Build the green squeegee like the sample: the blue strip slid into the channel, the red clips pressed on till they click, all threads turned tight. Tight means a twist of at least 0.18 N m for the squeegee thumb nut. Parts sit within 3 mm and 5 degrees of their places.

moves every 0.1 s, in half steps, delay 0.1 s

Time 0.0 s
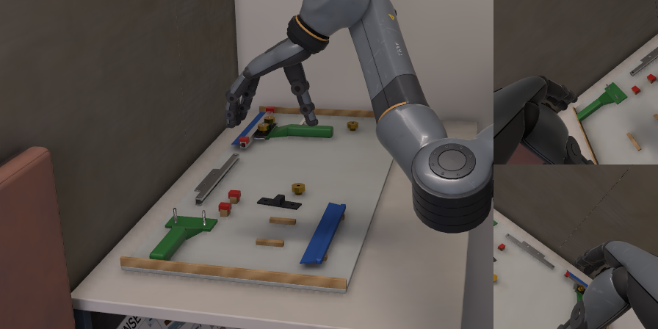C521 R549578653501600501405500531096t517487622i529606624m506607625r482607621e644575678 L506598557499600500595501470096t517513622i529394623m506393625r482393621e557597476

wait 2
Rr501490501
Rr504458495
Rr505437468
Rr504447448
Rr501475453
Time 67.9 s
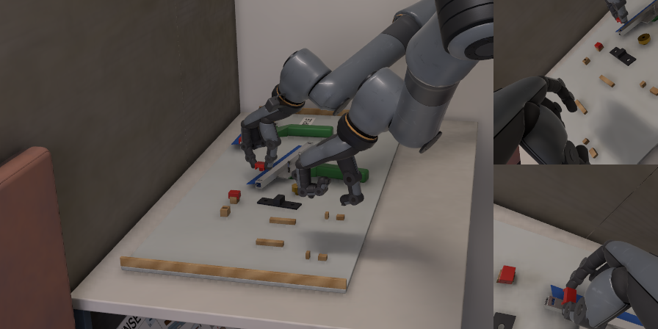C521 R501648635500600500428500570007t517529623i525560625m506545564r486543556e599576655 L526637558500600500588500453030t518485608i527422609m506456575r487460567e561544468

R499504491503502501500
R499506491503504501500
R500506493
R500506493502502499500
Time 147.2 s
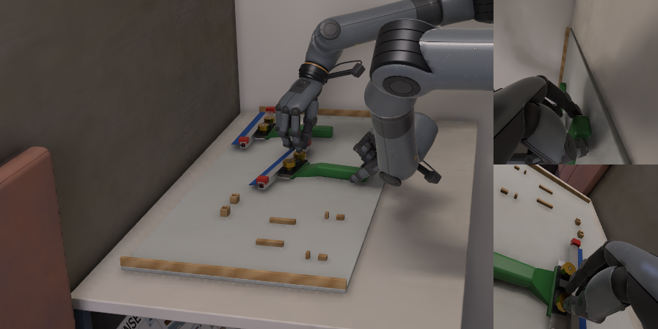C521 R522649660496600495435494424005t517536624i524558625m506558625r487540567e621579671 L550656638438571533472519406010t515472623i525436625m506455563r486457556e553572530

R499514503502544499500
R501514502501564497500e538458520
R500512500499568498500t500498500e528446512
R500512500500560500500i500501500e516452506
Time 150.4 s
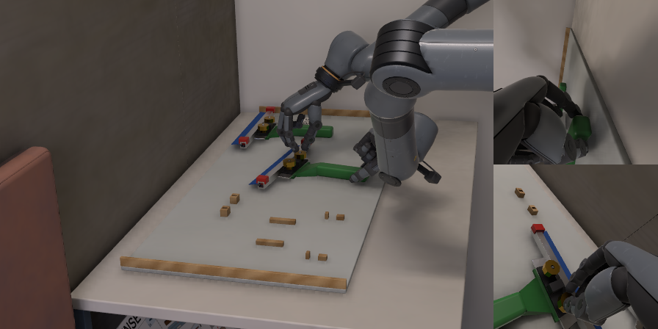C521 R522649661495600499402495479005t517536623i524558624m506557624r487540566e628563674 L550656638437571533471519406010t514472623i525436625m506455563r486457556e553572530

R499500498500450500500e497544502
R500502500502442499500e491568501
R498500501500432500500
R501502502498434501500e466562482
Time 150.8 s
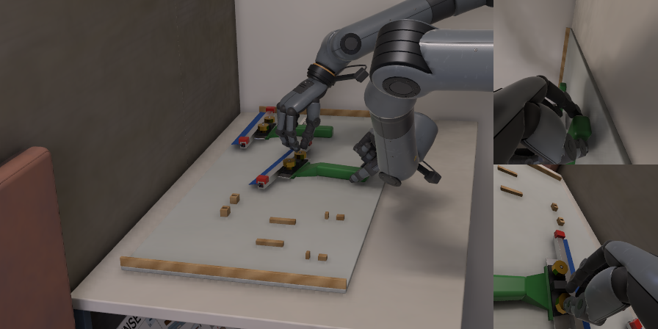C521 R522648660495600498415495447005t517536623i524557624m506557624r487540566e627572674 L550656638437571533471519406010t514472623i525436625m506455563r486457556e553572530

R500500500498458501500
hold
hold
hold
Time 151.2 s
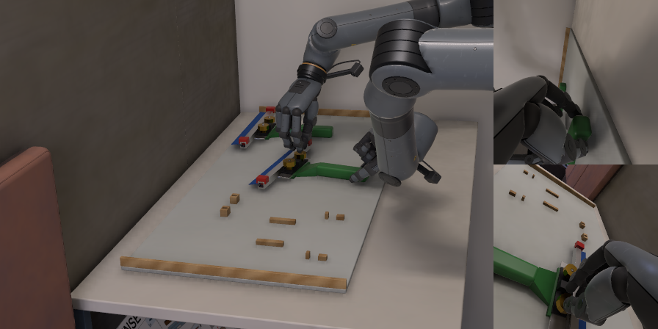C521 R522648660496600495436494424005t517536623i524557624m506557624r487540566e622580671 L550656638437571533471519406010t514472623i525436625m506455563r486457556e553572530

hold
hold
R497502502
hold
R497502502
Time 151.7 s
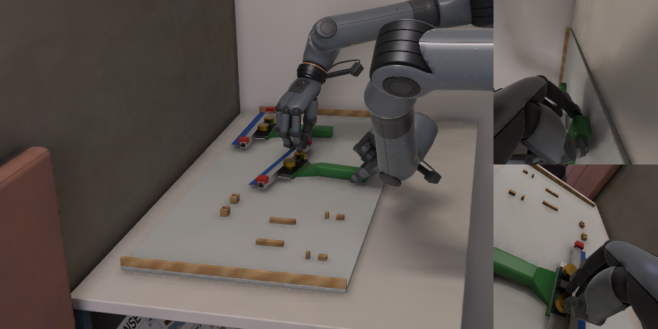C521 R522649661496600496436494424005t517536623i524557624m506557624r487540566e621580671 L550656638437571533471519406010t514472623i525436625m506455563r486457556e553572530

hold
hold
hold
R476502497503502498500
R451502495504502495500
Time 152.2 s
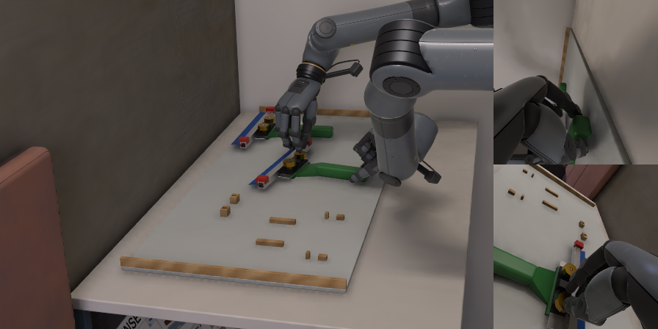C521 R521649661496600496435495424005t517536623i524557624m506557624r487540566e619581670 L550656638437571533471519406010t514472623i525436625m506455563r486457556e553572530

R439502493505502494500
R445506494507504495500
R464516498
R484526501
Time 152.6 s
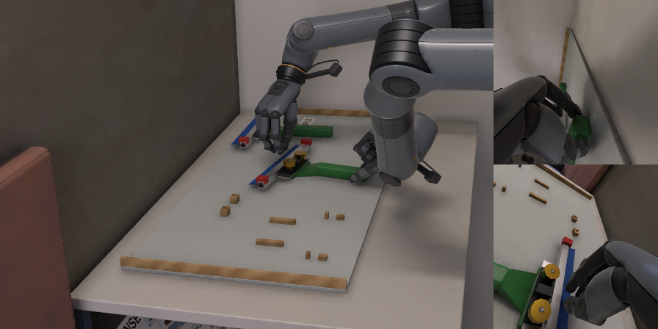C521 R510650659500600500434500425005t517536623i524557624m506557624r487540566e607583661 L550656638438571533471519406010t514472623i525436625m506455563r486457556e553572530

R497524499
R505518497
R509510496
R512504496
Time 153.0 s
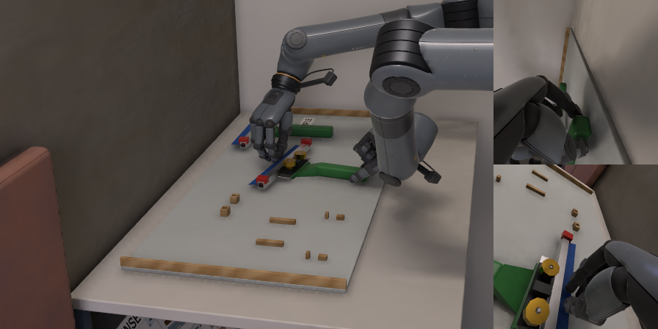C521 R510654659500600500434500425005t517536623i524557624m506557624r487540566e607585661 L550656638438571533471519406010t514472623i525436625m506455563r486457556e553572530

R503498501
R492490503
R496474501e495480503
R507464500
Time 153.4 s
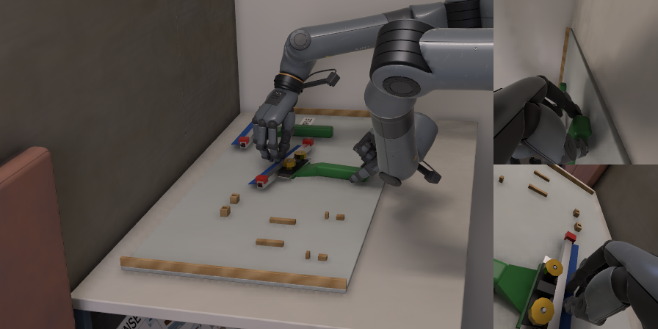C521 R510652659500600500434500425005t517536623i524558624m506557624r487540566e608583662 L550656638437571533471519406010t514472623i525436625m506455563r486457556e553572530

R529476507497498502500
R548494510495496503500
R551504511495496503500
R542506508495498503500
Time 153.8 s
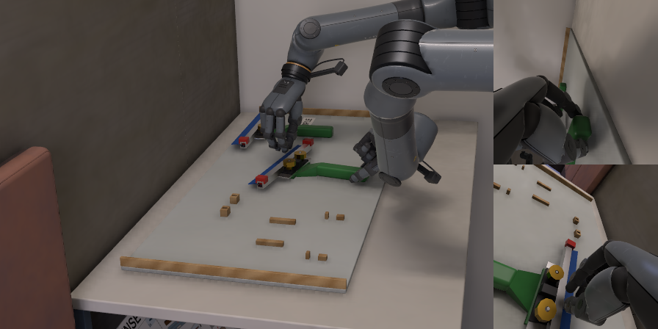C521 R517648660498600498435497424005t517536623i524558624m506557624r487540566e618580669 L550656638437571533471519406010t514472623i525436625m506455563r486457556e553572530

R525506505497498502500
hold
hold
R498502501
